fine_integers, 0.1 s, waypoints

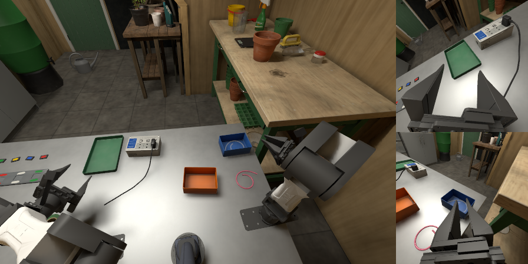R 276 -341 164, 83 49 -26, 55 -78 29, 19. L 274 332 133, 88 -22 -41, -43 -73 -53, 75. Camera -82 -15 645, 67 -13 -73, -18 -98 0
27599,-34105,16398,-21872,-9770,-18156,1878,27384,33180,13262,-22543,10382,-15783,7500

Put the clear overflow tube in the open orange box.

28152,-31157,16898,-21622,-16800,-16270,1877,27384,33179,13261,-22544,10382,-15784,7500
